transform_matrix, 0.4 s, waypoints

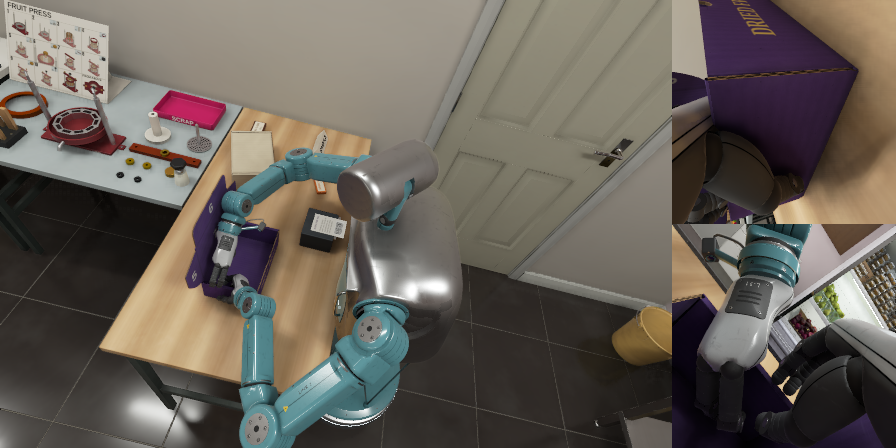R 503 22 87, 18 31 -93, -1 95 31, 30, tips 15 24 125, 22 69 125, 4 69 125. L 496 42 24, 70 5 -71, -3 100 4, 3, tips 14 -38 123, 25 -55 124, 4 -57 124. Base. Camera 283 551 1070, -8 -63 -77, -98 -8 16
right matrix: -0.984 -0.008 0.179 0.503 0.048 0.950 0.308 0.022 -0.172 0.312 -0.934 0.087; gripper: 0.030; thumb: 0.015 0.024 0.125; index: 0.022 0.069 0.125; middle: 0.004 0.069 0.125
left matrix: -0.712 -0.033 0.701 0.496 0.002 0.999 0.050 0.042 -0.702 0.037 -0.711 0.024; gripper: 0.003; thumb: 0.014 -0.038 0.123; index: 0.025 -0.055 0.124; middle: 0.004 -0.057 0.124
base: 0.000 0.000 0.000

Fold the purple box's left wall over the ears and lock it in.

right matrix: -0.982 0.071 0.178 0.494 0.120 0.952 0.282 0.008 -0.149 0.298 -0.943 0.111; gripper: 0.067; thumb: 0.015 0.005 0.125; index: 0.022 0.089 0.125; middle: 0.004 0.089 0.125
left matrix: -0.695 -0.034 0.718 0.497 0.009 0.998 0.056 0.045 -0.719 0.045 -0.694 0.022; gripper: 0.007; thumb: 0.015 -0.037 0.123; index: 0.028 -0.057 0.124; middle: 0.004 -0.060 0.124
